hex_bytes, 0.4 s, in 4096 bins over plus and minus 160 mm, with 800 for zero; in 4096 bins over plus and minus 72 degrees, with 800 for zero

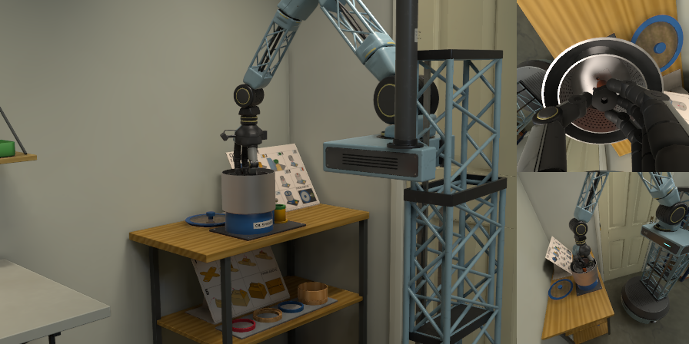R -41 360 2316, -2 100 7, -27 -7 96, 38, tips 0 -29 176, 30 14 175, 0 33 179, -30 15 176. Camera 569, 0 15 99, 100 2 0

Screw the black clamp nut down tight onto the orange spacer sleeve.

82B7FB8017F77B0CDDD87800800800800800800800800800800800800
